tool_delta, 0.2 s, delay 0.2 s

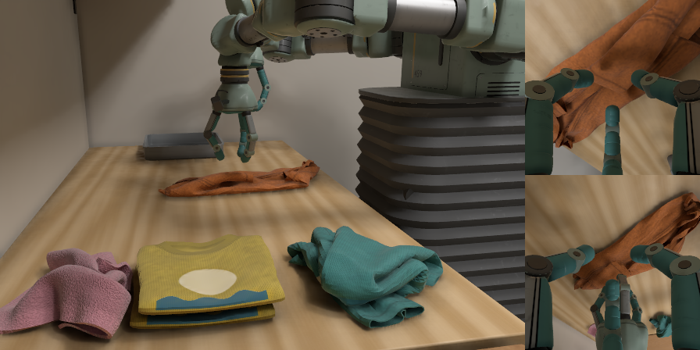R -44 123 1181, -1 99 -12, 75 -7 -66, 45, tips 0 -30 147, 26 15 146, -26 15 147. L -59 210 1030, -1 100 0, -98 -1 -18, 46, tips 0 31 147, 27 -16 146, -27 -16 146. Base. Camera 289, 0 24 97, 100 0 0

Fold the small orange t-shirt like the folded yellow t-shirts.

R494493502499500502495t500502500i499499500m502499500 L497499512501500500499i500500500m500500500 B500500500
